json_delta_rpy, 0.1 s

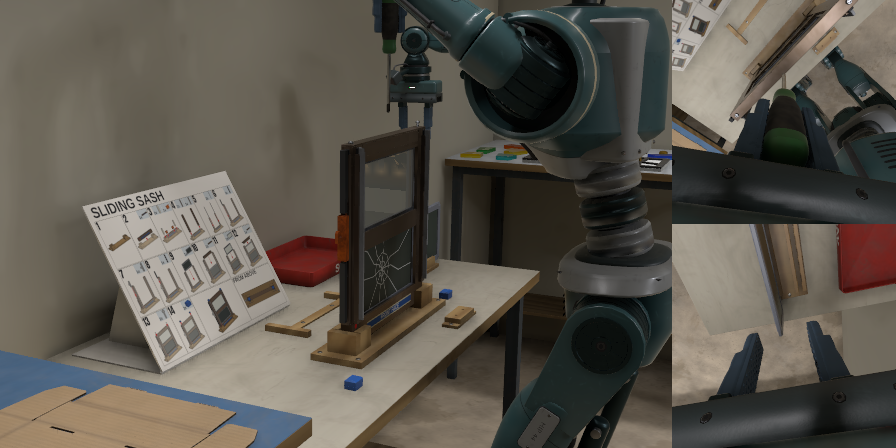R 490 -440 314, -1 -1 -100, 100 3 -1, 44. L 366 -15 554, 0 0 -100, -85 -53 0, 29. Base. Camera -308 1478 558, 45 -87 -21, -89 -46 0

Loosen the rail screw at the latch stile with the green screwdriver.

{"left": {"position": {"x": 0.0, "y": 12.0, "z": -0.7}, "rotation": {"roll": 0.0, "pitch": 0.2, "yaw": -12.0}, "grip": 0.00}}
